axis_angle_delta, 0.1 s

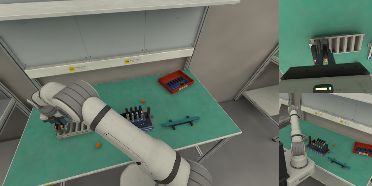R 418 578 95, 1 -5 -100, 19 -98 6, 13. Base. Camera 3 146 775, 68 -4 -73, -5 -100 0

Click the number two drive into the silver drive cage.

position: 0.0 0.0 0.7; rotation: 0.67 -0.70 0.25 0.1; gripper: 0.0
base: 0.0 0.0 0.0
